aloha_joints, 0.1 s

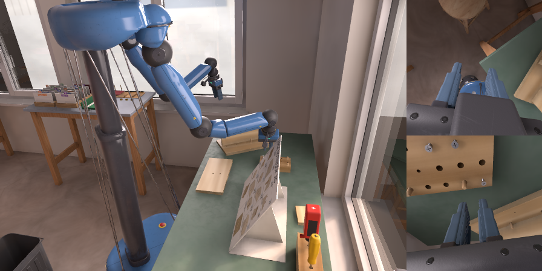R joints 13 18 78 21 -86 -66, 586 -250 883, 24 31 -92, -80 60 0, 17. L joints 5 22 96 0 -106 -3, 592 262 1003, 20 2 -98, 3 -100 -1, 39. Torso joints 765. Base. Camera -265 -1304 1648, 38 81 -46, 89 -45 -6
[0.089, 0.385, 1.670, -0.001, -1.849, -0.059, 0.42, 0.227, 0.307, 1.360, 0.370, -1.497, -1.153, 0.18, 0.765, 0.000, 0.000, 0.000]

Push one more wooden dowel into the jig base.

[0.090, 0.385, 1.669, -0.001, -1.848, -0.059, 0.42, 0.265, 0.296, 1.383, 0.365, -1.499, -1.128, 0.18, 0.765, 0.000, 0.000, 0.000]
